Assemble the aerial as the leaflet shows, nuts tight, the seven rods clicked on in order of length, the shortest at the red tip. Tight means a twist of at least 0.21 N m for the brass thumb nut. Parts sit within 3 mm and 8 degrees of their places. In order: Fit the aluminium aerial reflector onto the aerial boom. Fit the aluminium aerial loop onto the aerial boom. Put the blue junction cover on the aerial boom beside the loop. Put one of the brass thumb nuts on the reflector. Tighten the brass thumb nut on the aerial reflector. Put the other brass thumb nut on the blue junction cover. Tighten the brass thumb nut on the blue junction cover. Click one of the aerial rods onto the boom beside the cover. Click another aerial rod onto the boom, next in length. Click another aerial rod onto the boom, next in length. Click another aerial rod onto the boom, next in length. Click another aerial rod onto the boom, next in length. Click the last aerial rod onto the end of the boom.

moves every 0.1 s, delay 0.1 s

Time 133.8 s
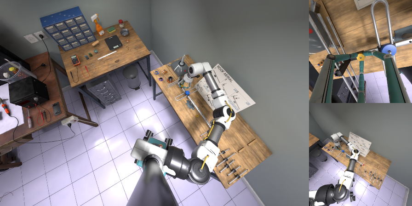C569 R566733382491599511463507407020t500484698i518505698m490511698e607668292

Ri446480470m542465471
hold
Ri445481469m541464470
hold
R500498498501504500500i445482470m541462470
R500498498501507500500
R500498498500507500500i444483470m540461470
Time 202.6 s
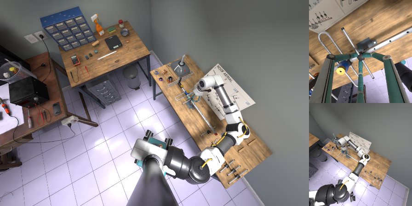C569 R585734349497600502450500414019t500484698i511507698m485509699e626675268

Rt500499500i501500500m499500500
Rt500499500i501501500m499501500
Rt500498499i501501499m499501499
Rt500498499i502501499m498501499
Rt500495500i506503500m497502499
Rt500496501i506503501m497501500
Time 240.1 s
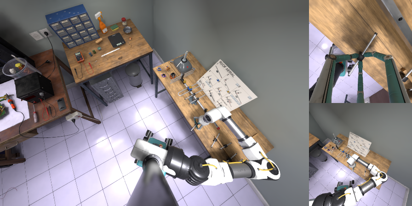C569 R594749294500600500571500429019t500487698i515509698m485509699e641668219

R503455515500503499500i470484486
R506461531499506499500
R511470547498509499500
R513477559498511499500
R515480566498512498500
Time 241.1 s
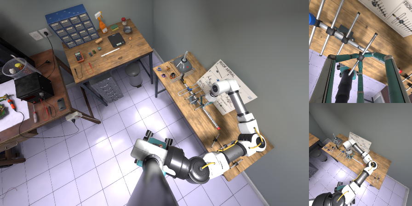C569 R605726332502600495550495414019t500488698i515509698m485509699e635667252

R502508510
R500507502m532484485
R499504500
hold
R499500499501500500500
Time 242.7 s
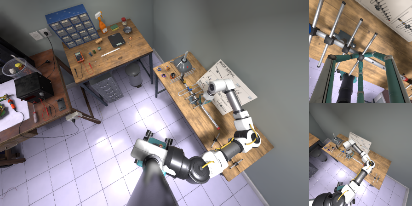C569 R605735337503600495550494413019t500488697i515510698m485509699e633670257

hold
R498506500
R498511500t500518494i468485486
hold
R499509499
R499502499t500520492i471481487m529482487
R499496499
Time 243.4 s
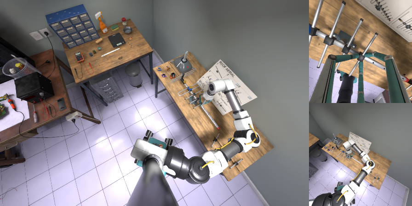C569 R606735338503600495550494413019t500489697i515510698m486510698e633670258

R498495499
hold
R498496499
hold
hold
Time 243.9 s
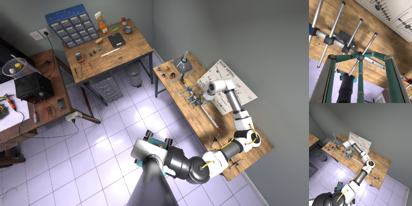C569 R605735337503600494550494413019t500488697i515510699m485509698e633670257

Rt500510496i485491494m515491494
Rt500499500i500500501m501500500
Ri501500500m499500500
Rt500499500i501501500m499501500
Rt500499500i501501499m499501500
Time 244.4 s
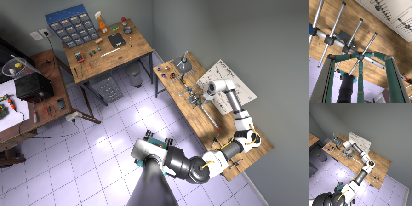C569 R605734337503600495550494413023t500486698i518511700m484510699e633670257

Rt500498500i501501500m498501500
Rt500496500i503501499m497502499
Rt500497500m498501500
Rt500496501i501500500
Rt500495501i500500501m499500501
R499493498t500495501i500500501
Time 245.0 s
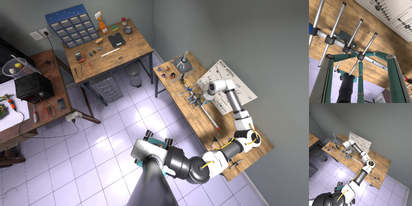C569 R605734337503600495550494413031t500482698i521512699m481512699e633670257

R500481496m499500500
R503475489t500498501m499500500
R508481477
R514491462500499501500
R520499447500499501500
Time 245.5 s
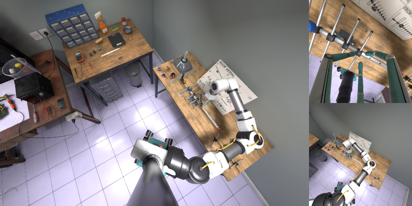C569 R607728333503600495550494413035t500476699i521512699m479512699e635667254

R524502438501499501500
R526503433i501500500
R526503432
R526504432
R525504432500499501500
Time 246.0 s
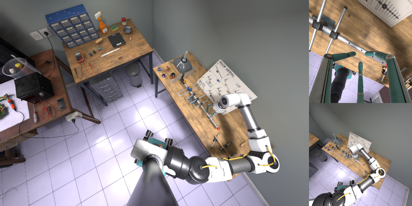C569 R617729308502600496551496414036t500476700i521512699m479512699e641664225

R525503432
R525503432501499501500
R526503433
R526504433e476466430
R526503432500499500500e471467435
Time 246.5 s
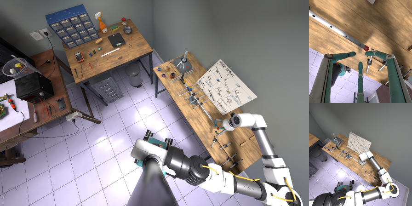C569 R629731278501600498552498415036t500476700i521512699m479512699e637652191

R526504432501499500500e466469438
R526504432
R526504432501500501500
R526503433
R525503435
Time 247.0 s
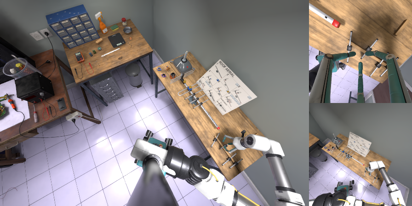C569 R641734248501600499553499415036t500476700i521512699m479512699e622637165

R522504441501499500500e468488469
R517508453e476495478
R511514469e487502487
R506516483e497503497
R502513493
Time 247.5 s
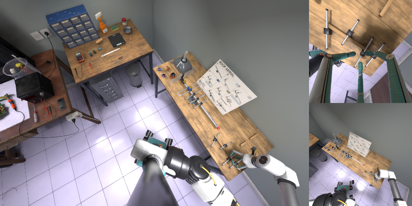C569 R650737225500600500553500415036t500476700i521512699m479512699e609631152

R500509498
hold
R499502500
hold
hold
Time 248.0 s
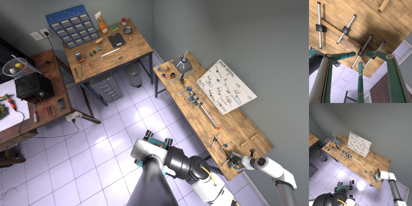C569 R651741223500600500553500416036t500476700i521512699m479512699e609632152

hold
hold
hold
R499498501
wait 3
R499512500
R499523499
R499525499
R499518500
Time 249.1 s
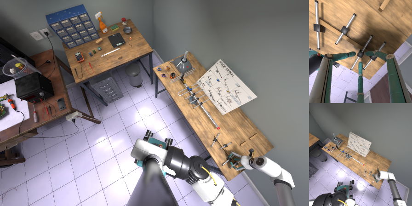C569 R651745223500600500553500415036t500476700i521512699m479512699e611632153

R499509500
hold
hold
hold
Rt500503500i498499500m502499500
Rt500505500i496498500m504498500
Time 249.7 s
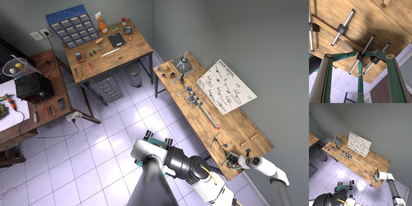C569 R651750222500600500553500415036t500476700i521512699m479512699e612633154

R499499500t500505500
Rt500505500i496498500m504497500
Rt500505500i496498500m504497500
Rt500505500i496498500
Rt500501500i501500500m500501500
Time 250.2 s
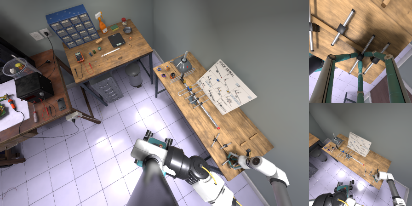C569 R651750222500600500553500415023t500484700i517510700m484509700e612633154

R498500500t500508497i488493496m512494496
Rt500517493i477487490m524487490
Rt500524490i468482485m532481485
R499499500t500522491
hold
hold
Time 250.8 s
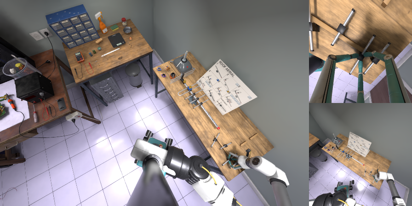C569 R651750222500600500553500415019t500488698i516509699m486509699e612633154

Ri469483486
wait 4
R499497500
R498484501t500520492i468484486m531482485
R496471504e494498495
R490467514e497499497
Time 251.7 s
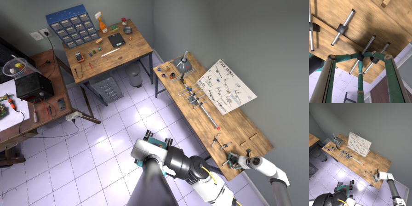C569 R651749222500600500553500415019t500488698i515509699m485508699e612633154

R483473525
R475481540499501500500
R469486551
R464488559499501500500
R462489562499501500500t500519493i469484486m532483485e535521538
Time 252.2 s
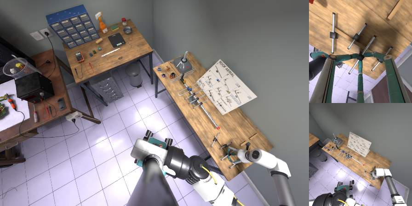C569 R644739235501600500553499415018t500488698i515509699m485508699e615633157

R463489563499501500500e536527543
R465488564499501500500
R467488565499501499500
R469488567
R472488568499501499500
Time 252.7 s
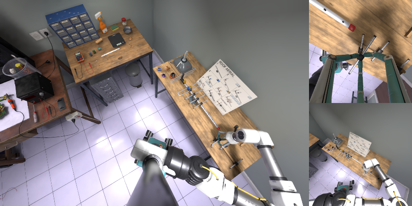C569 R628733263501600498551498414018t500488698i515509699m485508699e631644177

R475488569m533484484
R478488569499501499500e517529575
R481488570e510523577
R483488570500501499500
R484488570500502499500
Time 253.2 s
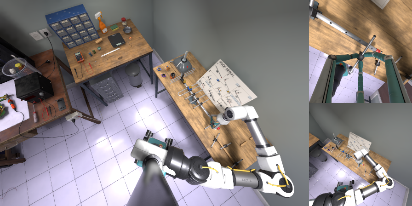C569 R618729293502600496550496414019t500488698i515509699m486509699e641659211

R485489565
R487491559500501499500
R490498544
R492505530i468485485
R496509514
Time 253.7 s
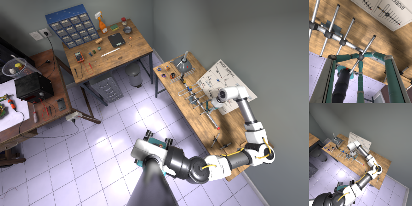C569 R613726321502600495549495413019t500488698i515509699m486509699e639665241

R498509505
R499506500
hold
hold
R498499500
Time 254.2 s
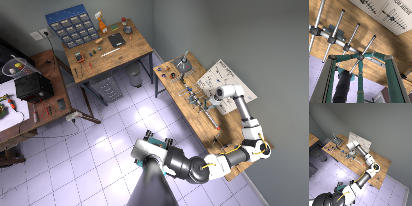C569 R612729325502600495549495413019t500488698i515510699m485509699e638666244

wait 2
R499499499t500518493i467485485m533485484
hold
R499499498
R499499498t500518494i468485486
hold
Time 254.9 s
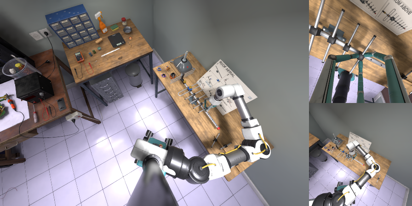C569 R612730325502600496549495413019t500488698i515510699m485509699e638666244

hold
hold
R498504500499499500500
R497510501498498501500
R496514501
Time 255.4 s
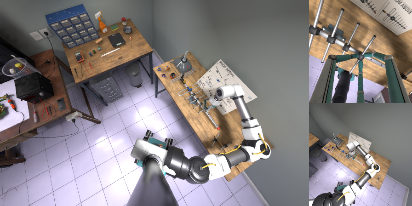C569 R612731324502600495549494413019t500488698i515510699m485509699e638666244

R497513501
R498508500
hold
R499502499
hold
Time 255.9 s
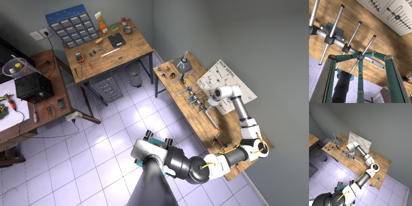C569 R612734325502600494550494414019t500488698i515510699m486509699e638668245

Rt500517494i467486486m534485484
R499503499
R499507499
R499511499
R499511499
R499509499
R499502498t500520492i471481487m530482487
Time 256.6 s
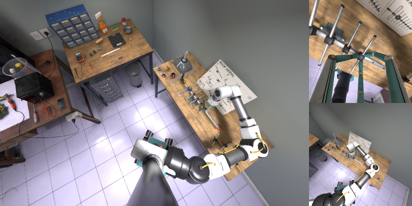C569 R612735326502600494550494414019t500489697i515510699m486510698e638669246

R499496498
R499496498
hold
hold
R498497499t500516494i477488491m523487490
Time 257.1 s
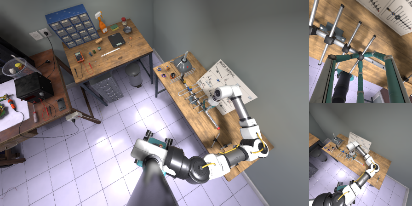C569 R612734325502600494550494414018t500488698i515509699m486508699e638668245

Rt500506498i492496497m508496497
Rt500499500i500501500m499500500
Rt500499500i501501500m499501500
Rt500499500i501501500m499501500
Rt500498500i501501500m498501500
Rt500494500i504502500m496503500
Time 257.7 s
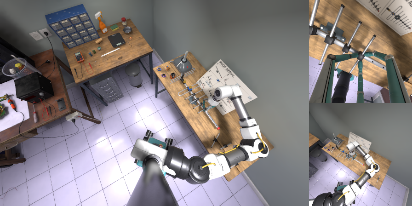C569 R612734325502600494550494414024t500485698i518510699m483509699e637668245

Rt500493501i505503500
Rt500494501i503502500
Ri499500500
R499497499t500498500i499499500m499500500
R500487497500499500500i499499500
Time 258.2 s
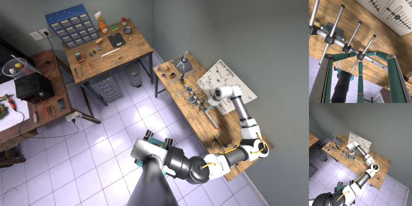C569 R612734325502600494550494414035t500477699i522513699m480512699e637668245

R501477494
R503478484500497500500
R506487471501496500500
R511498455501493500500
R515504443501491500500
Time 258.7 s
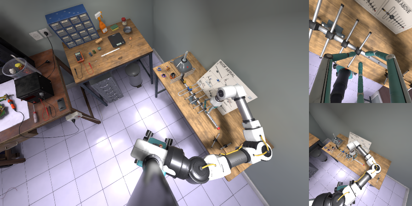C569 R613728320502600494553494415036t500476699i521512699m479512699e639665240

R518507435501490501500
R518508433501490501500
R518508431502490501500
R518508432502489501500
R518508431501489501500
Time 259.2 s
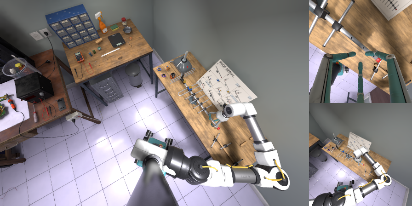C569 R621731293502600497565497424036t500476699i521512699m479512699e641659209

R517508433501489501500
R515508439501491501500e475469435
R513509449501492501500e476474449
R509513464500494501500
R505517478500496501500
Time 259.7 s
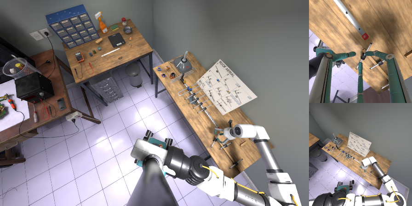C569 R629735266501600500576499435036t500476699i521512699m479512699e632645179

R502516490
R501511496
R499506499
hold
R498501500
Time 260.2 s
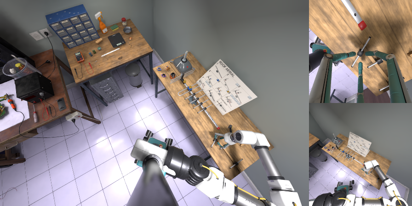C569 R630741260500600500578500437036t500476699i521512699m479512699e630642174

hold
R499499499
hold
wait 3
R498498501
hold
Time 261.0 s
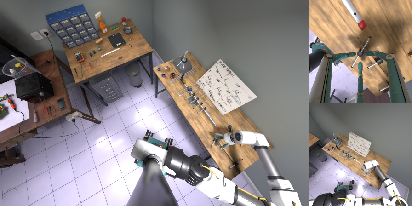C569 R630742260500600500578500437036t500476699i521512699m479512699e630642175

hold
hold
hold
R498511499
R498521499
R498523499
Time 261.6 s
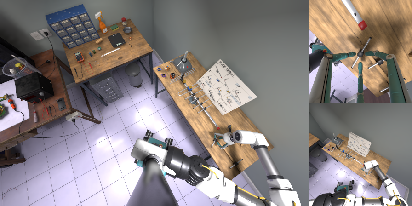C569 R630744260500600500578500437036t500476699i521512699m479512699e630643175

R499516500
R498508500
R499503500
hold
hold
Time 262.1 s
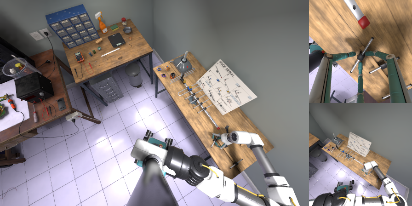C569 R630750260500600500578500437036t500476699i521512699m479512699e631644177

hold
R499499499t500501500i498499500m502499500
Rt500503500i496498500m504498500
hold
Rt500503500i496498500m504498500
Rt500503500i496498500m504498500
Rt500503501i496498500m504497500
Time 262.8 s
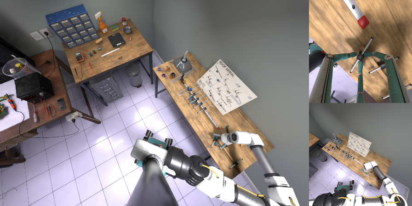C569 R630750260500600500578500437027t500480699i517510699m483510700e631644177

Rt500503501i501500500m500500499
Rt500504501i501501500m500501500
Rt500506500
R499496500t500506500
R499481500t500502499i498499499m502499499
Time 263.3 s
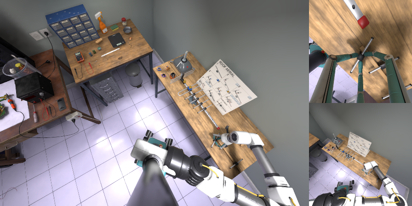C569 R630750260500600500578500437024t500486700i518510700m483511700e631644177

R499464501t500510496i487492495m513492495
R497450507500502500500t500518492i476486490m524485490
R494447516499504500500t500524490i470483487m531482486
R491456531499507499500
R488469547499509499500t500517494i480487491m521487490
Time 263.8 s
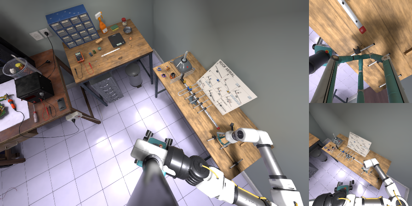C569 R630733263500600500576500435000t500497695i505504695m496504695e630642176

R485482560498512499500
R486489556498511499500t500496504i504502504m496501504
R490495536499507499500t500497503i503501504m497500504
R495497513500503499500t500499502i502500503m499500503
Rt500503501i498498501m503498501
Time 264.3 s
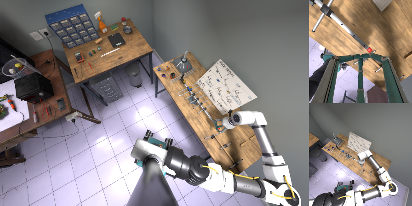C569 R625727283501600497566497425002t500494699i507505699m493504699e639654197

Ri496498500m505497500
Rt500503500i495497500
Rt500505498i495497498m506496498
Rt500507497i494496497m507495496
Rt500506498m507495497
Rt500506498i494496498m507495497
Ri494496498
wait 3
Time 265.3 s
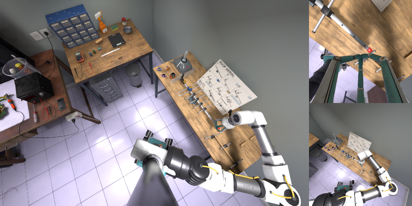C569 R625727283502600498566497425000t500496700i505504700m495504700e639654198

hold
Ri494496497m507496497
R499499498500502500500t500505498
R499505489500509500500t500499498i499499498m501499498
R498512478501517500500t500488499i509505499m491505499
R498518468501524501500t500481500i515508500m484509500
R498520464502527501500t500483501i514508501
R499518469502524501500m492504500
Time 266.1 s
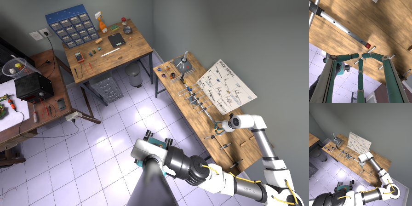C569 R625731277501600498552498415018t500484699i513508699m487508699e637651191

R499513477501518500500t500498500
R498508486501511500500
R498504492500506500500
R499502496
R499501498500501500500
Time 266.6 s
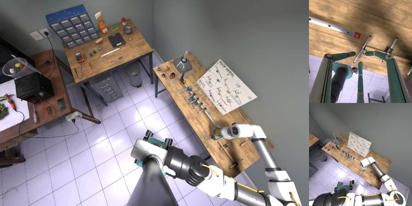C569 R625737268500600500528500404035t500476700i521512700m479512699e633645182

hold
hold
hold
R499502502493500498500t500501500i499499500m501500500
R501506503487500496500i499500500
